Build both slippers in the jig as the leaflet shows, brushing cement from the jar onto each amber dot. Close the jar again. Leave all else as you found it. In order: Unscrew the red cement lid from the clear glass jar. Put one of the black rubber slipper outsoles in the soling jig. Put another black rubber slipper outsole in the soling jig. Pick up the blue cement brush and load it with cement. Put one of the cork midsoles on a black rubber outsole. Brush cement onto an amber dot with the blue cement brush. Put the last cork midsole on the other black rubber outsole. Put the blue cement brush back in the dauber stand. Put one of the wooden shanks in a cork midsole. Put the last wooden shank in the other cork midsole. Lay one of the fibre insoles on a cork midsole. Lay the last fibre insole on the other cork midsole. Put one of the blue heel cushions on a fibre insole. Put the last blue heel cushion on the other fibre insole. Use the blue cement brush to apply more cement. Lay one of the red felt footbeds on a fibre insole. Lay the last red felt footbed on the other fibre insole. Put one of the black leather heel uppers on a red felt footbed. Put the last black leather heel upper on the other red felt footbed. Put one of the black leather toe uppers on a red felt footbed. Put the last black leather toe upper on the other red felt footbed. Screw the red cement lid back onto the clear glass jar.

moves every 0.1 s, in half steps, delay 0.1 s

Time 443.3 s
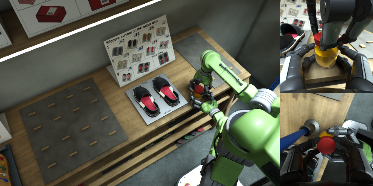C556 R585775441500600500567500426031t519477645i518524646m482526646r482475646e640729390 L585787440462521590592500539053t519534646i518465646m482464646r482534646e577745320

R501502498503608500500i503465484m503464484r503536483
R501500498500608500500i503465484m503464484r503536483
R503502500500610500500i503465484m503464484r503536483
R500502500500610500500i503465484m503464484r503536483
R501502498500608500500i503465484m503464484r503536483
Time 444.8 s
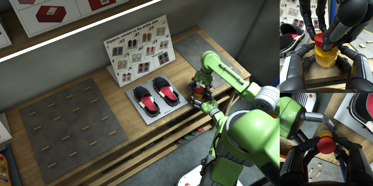C556 R585776440500600500424500565031t519477645i518524646m482526646r482475645e642721389 L585787440462521590592500539053t519534646i518465646m482464646r482534646e577745320

R502502501500608500500i503466484m503464484r503536483e499500502
R502500501500610500500i503466485m503464484r503536483e499500502
R502500501500598500500i503466485m503464484r503536483
R502502501500580500500i503466485m503464484r503536483e499502502 Le498498499
R502500501500564500500i503466485m503464484r503536483
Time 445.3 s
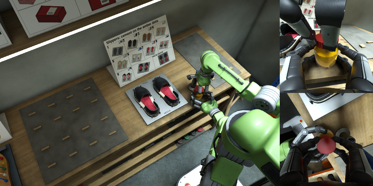C556 R584776441500600500502500600031t519477645i518524646m482526646r482475645e641721389 L585787440462521590592500539053t519534646i518465646m482464646r482534646e577745320

R502500501500552500500i503466485m503464484r503537483e500506500 Le500498500
R502500501500546500500i503466485m503464484r503537483
R500500500500546500500i503466485m503464484r503536483
R501500498500544500500i503466485m503464484r503536483 Lt499474492i501539486m501538487r501462487
R501500498500536500500i503467485m503464484r503536483 Li501539486m501538487r501463487
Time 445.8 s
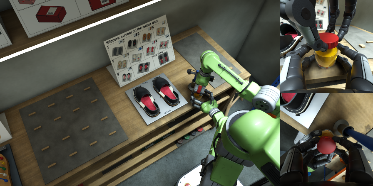C556 R584776441500600500542500591031t518477645i518524646m482526646r482475645e641720389 L585787440463521590592500538053t519534646i518465647m482464646r482534646e577745320

R500500500502530501500i503467485m503464484r503536483 Li501539485m501538487r501463487
R500500500502524501500i503467485m503464484r503536483 Li501539485m501538487r501463487
R500500500500522500500i503467485m503464484r503536483 Li501539485m501538487r501463487
R502500501500522500500i503467485m503464484r503536483 Li501539486m501538487r501463487
R502500501500520500500i503467485m503464484r503536483 Li501539486m501538487r501463487
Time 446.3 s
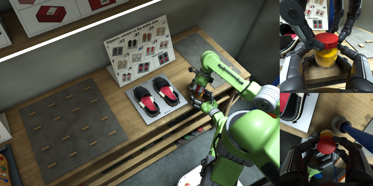C556 R584776441500600500558500581031t518476645i518523646m482526646r482475645e641720389 L585787440463521591593500537053t519533646i518464647m482463646r482534646e577745319

R500500500500516500500i503467485m503464484r503536483 Li501539485m501538487r501463487
R500500500500512500500i503467485m503464484r503536483 Li501540485m501538487r501463487
R500500500500510500500i503467485m503464484r503536483 Li501539485m501539487r501463487
R500500500500512500500i503467485m503464484r503536483 Li501539486m501539487r501463488
R500500500502512501500i503467485m503464484r503536483 Li501539486m501539487r501463488
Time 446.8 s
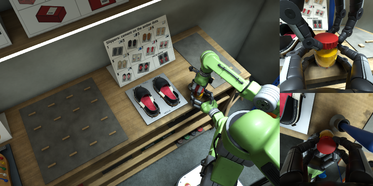C556 R584776441500600500564500577031t518476645i518523646m482526646r482475645e641719389 L585787440464521591593500537053t519533646i518464647m482463646r482534646e577745319

R500500500502512501500i503467485m503464484r503536483 Li501539485m501539486r501463487
R502500501500512500500i503467485m503464484r503536483 Li501540485m501539486r501463487
R502500501500512500500i503467485m503464484r503536483 Li501539485m501539486r501464487
Ri503467485m503464484r503536483 Li501539486m501539487r501464488
R500500500500512500500i503467485m503464484r503536483 Li501539485m501539486r501464488
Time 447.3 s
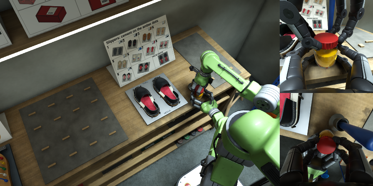C556 R584776441500600500567500575031t518476645i518523646m482526646r482475645e641719389 L585787440464521591593500537053t518533646i518464647m482463646r482533645e577745319

R500500500500514500500i503467485m503464484r503536483 Li501539485m501539486r501464488
Ri503467485m503464484r503536483 Li501540485m501539486r501464488
R502500501502512501500i503467485m503464484r503536483 Li501540485m501539486r501464488
R501498498500500500500i503467485m503464484r503536483 L501498498500500500500i501540485m501539486r501464488
Ri503467485m503464484r503536483 Li501540485m501540486r501464488
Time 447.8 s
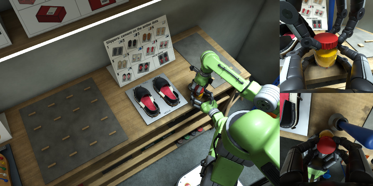C556 R585776441500600500569500573031t518476645i518523646m482526646r482475645e641719389 L585787440465521591593500536053t518533646i518464647m482463646r482533645e576745319

Ri503467485m503464484r503536483 Lt500476493i501540485m501540486r501464488
Ri503467485m503464484r503536483 Li501541484m501540486r501464488
Ri503467485m503464484r503536483 Li501540485m501540486r501464489
Ri503467485m503464484r503536483 Lt500478494i501536487m501536488r501468490
Ri503467485m503464484r503536483 Lt500490498i501517496m501517497r501485497
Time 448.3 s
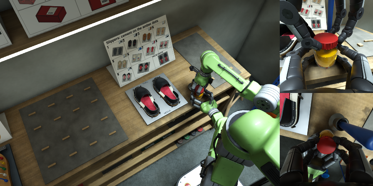C556 R585776441501600500567500574031t518476645i518524646m482526646r482475645e641719389 L586787440466522592594500534053t519533646i518464647m482463646r482533645e576745318

Ri503467485m503464484r503536483 Lt500501500i500500501m500500501r500500501
Ri503467485m503464484r503536483 Li500499500m500499500r500501500
Ri503467485m503464484r503536483 Lt500502500i500499500m500499500r500502500
Ri503466485m503464484r503536483 Lt500502500i500499499m500499499r500502500
Ri503466485m503464484r503536483 Lt500504500i500497499m500497499r500503500
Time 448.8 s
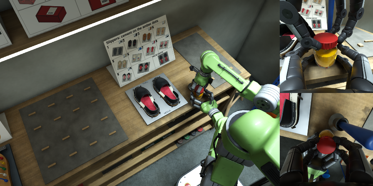C556 R584776441500600500568500573031t519476645i518524646m482526646r482475645e641719389 L585787440465522591593500536059t519535646i518460648m482460647r482536646e576745319

R501500498500502500500i503466485m503464484r503536483 Lt500509500i500493499m500493499r500509500
Ri503466485m503464484r503536483 Lm500494500
Ri503466485m503464484r503536483 Lt500506501i500497500m500498501r500506501
Ri503466485m503464484r503536483
Ri503466485m503464484r503536483 L502498494i500501500m500501500
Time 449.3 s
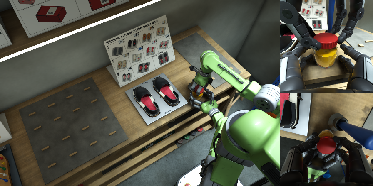C556 R584776441500600500569500573031t519477645i518524646m482526646r482475645e641719389 L585787440465521591593500536074t519545647i518455647m482455647r482545646e576745319

Ri503466485m503464484r503536483 L505496488
Ri503466485m503464484r503536483 L508494478500498500500
Ri503466484m503464484r503536483 L513490469502496501500
Ri503466484m503464484r503536483 L514488462
Ri503466485m503464484r503536483 L517486459500496500500
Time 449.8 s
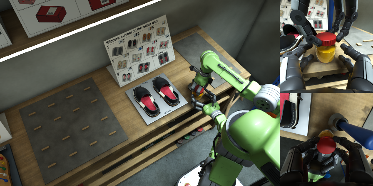C556 R584776441500600500569500573031t519477645i518524646m482526646r482475645e641719389 L588785434463521590593500538074t519545647i518455647m482455647r482545647e574744316

R501492498i503466485m503464484r503536483 L519486453501496498500
R501482498i503466484m503464484r503536483 L520484449503494500500
R500464497i503466484m503464484r503536483e497498503 L503490444501492498500
R500448497i503466484m503464484r503536483e496500505 L481496442501490496500
R494422500500496500500i503466484m503464484r503536483e487492512 L454494437499482492500
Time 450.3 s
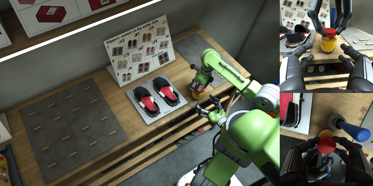C556 R585770441500600500569500573031t519477645i518524646m482526646r482475645e641718389 L589783420458521588590498543074t519545647i518455647m482455647r482545647e568742310

R485400505500488500500i503466484m503464484r503536483e475478520 L431488433503472487500
R471394512500478500500i503466484m503464484r503536483e462456528 L419480438506462481500e483490483
R459398517500468500500i503466484m503464484r503536483e473466519 L412474446508452478500e488494477
R448406527500456500500i503466484m503464484r503536483 L413470457511448478500e502498486
R443418535498444499500i503466484m503464484r503536483 L418472466511446478500
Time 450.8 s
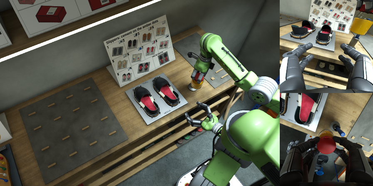C556 R576745445500600501550500587031t519477645i518524646m482526646r482475645e631709397 L568778405435526571569482570073t519545647i518455647m482455647r482544647e563739303

R445432542500438500500i503466484m503464484r503536483e445430545 L424474472512444476500e516502503
R455454546502434501500i503466484m503464484r503536483 L429476476515444476500
R468470549502434501500i503466484m503464484r503536483e463464540 L435478478515444476500e521506510
R480486551500432503500i503466484m503464484r503536483e472476539 L439480479515444476500
R491500556500432503500i503466484m503464484r503536483e482492540 L442482482514444478500
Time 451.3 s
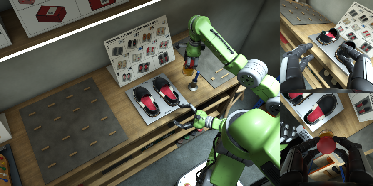C556 R565734456501600500499500600031t519477645i518524646m482526646r482475645e620697407 L550773398416536542528462588073t519545647i518455647m482455647r482544647e568739303

R503516558502434501500i503466484m503464484r503536483e487510539 L443482483515446479500
R515534563502434501500i503466484m503464484r503536483e497524537 L443484483517446477500e527490539
R525550566500434503500i503466484m503464484r503536483e506532536 L443484483518446476500
R533568563503440503500i503466484m503464484r503536483e512544532 L446484483518446476500e513494527
R537586553502448501500i503466484m503464484r503536483 L446484483520446477500
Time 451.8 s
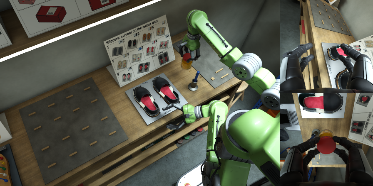C556 R568745474500600499439501579031t519477645i518524646m482526646r482475645e618701419 L533769392415553503471448581073t519545647i518455647m482455647r482544647e576739313

R533594541502460501500i503466484m503464484r503536483 L445480484520446477500e508480555
R526602531502472501500i503466484m503464484r503536483 L445482484520446477500
R518596516502484501500i503466484m503464484r503536483 L445482481520448477500
R510578506504492501500i503466484m503464484r503536483 L445482481522450477500
R504552501504498501500i503466484m503464484r503536483 L445480479522450477500
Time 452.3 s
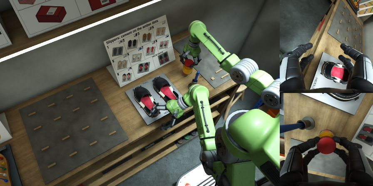C556 R573768481500600499422501563031t519477645i518524646m482526646r482475645e621714421 L519766387433571478429448546073t519545647i518455647m482455647r482544647e576735326

R503530497i503466484m503464484r503536483 L443478477522450477500
R503512497i503466484m503464484r503536483 L443476477525452477500
R503508497i503466484m503464484r503536483 L441474476527452478500
Ri503466484m503464484r503536483 L441472473527454475500
Ri503466484m503464484r503536483 L443472472528454477500
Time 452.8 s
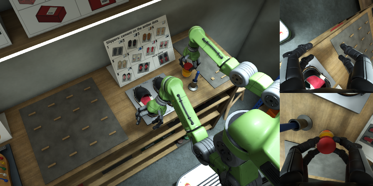C556 R573773481500600500422500563031t519477645i518524646m482526646r482475645e622717421 L505760381463589473408461498073t519545647i518455647m482455647r482544647e567729336

Ri503466484m503464484r503536483 L445470469529456475500
Ri503466484m503464484r503536483 L445468466532458475500
Ri503466484m503464484r503536483 L449466467532460475500
Ri503466484m503464484r503536483 L456466468531466476500
Ri503466484m503464484r503536483 L467472471526474482500
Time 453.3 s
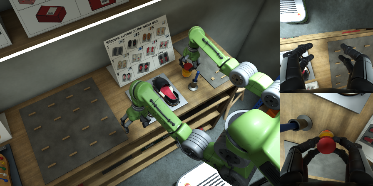C556 R573773481500600500422500563031t519477645i518524646m482526646r482475645e622717421 L491753374493599491411490456073t519545647i518455647m482455647r482544647e554719337

Ri503466484m503464484r503536483 L477478478519480487500
Ri504466484m504464484r503536483 L489486488512488492500
Ri504466484m504464484r503536483
Ri504466484m504464484r503536483
Ri504466484m504464484r503536483
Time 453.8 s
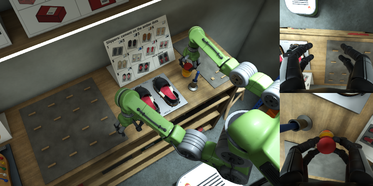C556 R573773481500600500422500563031t519477645i518524646m482526646r482475645e622717421 L488750371500600501415500447073t519545647i518455647m482455647r482544647e551716335

Ri504466484m504464484r503536483
Ri504466484m504464484r503536483
Ri504466484m504464484r504536483
Ri504466484m504464484r504536483 L504498498
Ri504466484m504464484r504536483
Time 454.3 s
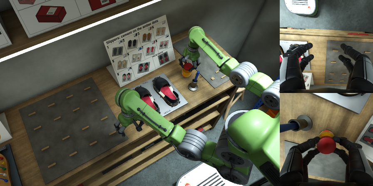C556 R573773481500600500422500563031t519477645i518524646m482526646r482475645e622717421 L488750371500600501415500447073t519545647i518455647m482455647r482544647e551716335

Ri504466484m504464484r504536483
Ri504466484m504464484r504536483
Ri504466484m504464484r504536483
R501498498500498500500i504466484m504464484r504536483
R500502497500496500500i504466484m504464484r504536483
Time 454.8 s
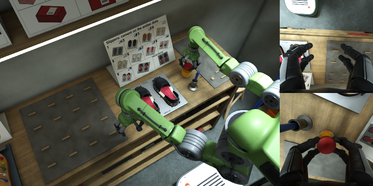C556 R573773481500600500422500562031t519477645i518524646m482526646r482475645e622717421 L488750371500600501415500447073t519545647i518455647m482455647r482544647e551716335

R498506496500494500500i504466484m504464484r504536483
R500506497i504466484m504464484r504536483
R501502498i504466484m504464484r504536483
R501502498i504466484m504464484r504536483
R503502497i504466484m504464484r504536483
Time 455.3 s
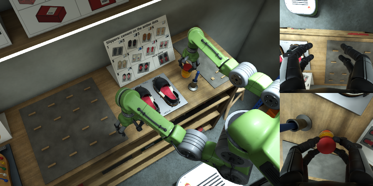C556 R573775481500600500420500560031t519477645i518524646m482526646r482475645e621718421 L488750371500600501415500447073t519545647i518455647m482455647r482544647e551716335

R503502497i504466484m504464484r504536483
R504502498i504466484m504464484r504536483
R503504500i504466484m504464484r504536483
R503506500i504466484m504464484r504536483
R503498500i504466484m504464484r504536483
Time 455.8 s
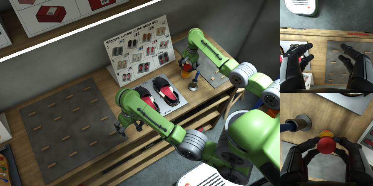C556 R573776481500600500420500560031t519477645i518524646m482526646r482475645e622718421 L488750371500600501415500447073t519545647i518455647m482455647r482544647e551716335

Ri504466484m504464484r504536483
R501498498i504466484m504464484r504536483
Ri504466484m504464484r504536483
Ri504466484m504464484r504536483
Ri504466484m504464484r504536483
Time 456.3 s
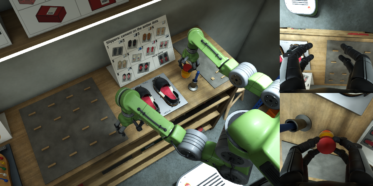C556 R573776481500600500420500560031t519477645i518524646m482526646r482475645e621718421 L488750371500600501415500447073t519545647i518455647m482455647r482544647e551716335

Rt499520492i503469486m503467486r503533485
Rt499509497i502485495m502484495r502516495
Rt500499500i500500501m500500501r500500501
Ri500501500m500501500r500499500
R504500498t500499500i500501500m500502500r500499500
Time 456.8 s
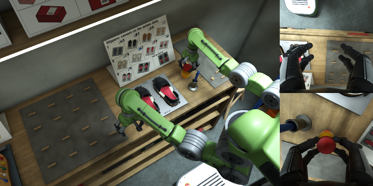C556 R573775481500600500420500560035t519474646i518525647m482528647r482473646e621718421 L488750371500600501415500447073t519545647i518455647m482455647r482544647e551716335

Rt500499500i500502500r500499500
Rt500497500i500503500m500503500r500497500
Rt500488501i500512500m500510500r500490500
Rt499484501i500515500m500513500r500486500
Rt500490501i500511500m500508500r500491500
